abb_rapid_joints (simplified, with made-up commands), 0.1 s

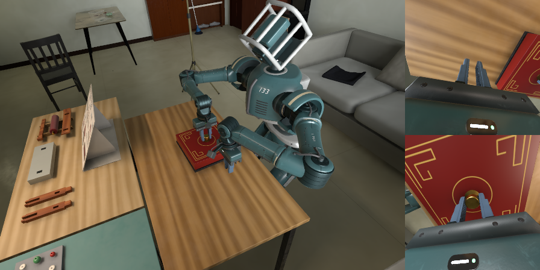R joints 83 32 -85 120 -94 93 -5, 353 -75 75, 0 1 -100, 100 5 0, 29. L joints 95 58 -85 122 -82 96 67, 374 220 141, -1 -1 -100, 5 -100 1, 16. Torso joints 279. Base. Camera 674 811 858, -25 -73 -63, -92 38 -8
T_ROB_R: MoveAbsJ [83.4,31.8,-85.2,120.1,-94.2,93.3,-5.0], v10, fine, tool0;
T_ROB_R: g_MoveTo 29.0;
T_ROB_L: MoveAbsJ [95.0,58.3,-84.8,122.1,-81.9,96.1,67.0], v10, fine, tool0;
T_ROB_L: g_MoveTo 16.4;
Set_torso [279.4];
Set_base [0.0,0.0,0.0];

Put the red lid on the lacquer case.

T_ROB_R: MoveAbsJ [83.0,31.8,-85.6,120.1,-94.8,93.0,-5.1], v30, fine, tool0;
T_ROB_R: g_MoveTo 0.0;
Set_base [-0.2,-0.1,0.0];
